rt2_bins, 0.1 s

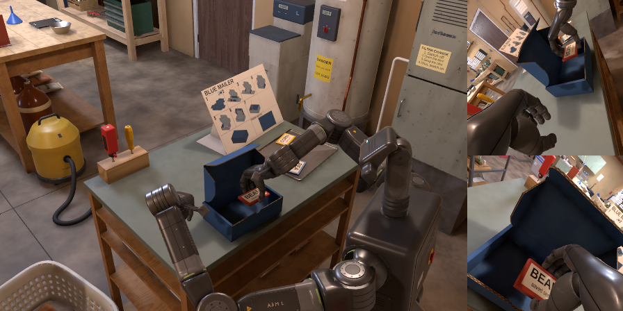R 499 -24 970, 2 -1 -100, 98 -20 3, 54, tips 15 12 125, 21 80 125, 4 80 125, -12 78 121, -27 77 109. L 566 246 1007, 9 -8 -99, -35 93 -11, 24, tips 15 -27 125, 21 -66 126, 4 -66 126, -13 -67 122, -28 -69 109. Base. Camera -87 936 1874, 48 -68 -55, -81 -58 2

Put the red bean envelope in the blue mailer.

0 133 129 119 128 128 128 152 128 128 128 128 128 128 128 128 128 128 128 128 128 128 128 128 128 128 128 128 128 191 128 128 128 128 128 128 128 128 128 128 128 128 128 128 128 128 128 128
